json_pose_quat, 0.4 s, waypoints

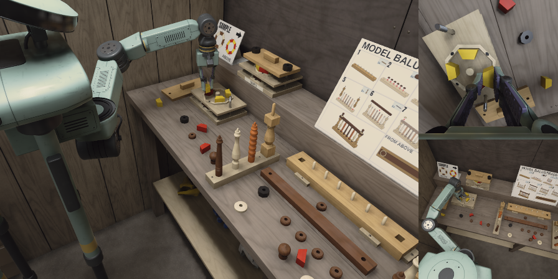R 729 224 117, 0 0 -100, -92 38 0, 20. Base. Camera 113 -821 763, 41 68 -61, 86 -51 0
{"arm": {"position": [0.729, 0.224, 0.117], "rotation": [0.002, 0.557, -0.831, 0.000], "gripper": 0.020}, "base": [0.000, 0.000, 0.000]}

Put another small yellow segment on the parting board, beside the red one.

{"arm": {"position": [0.729, 0.224, 0.109], "rotation": [0.002, 0.553, -0.833, 0.000], "gripper": 0.000}}
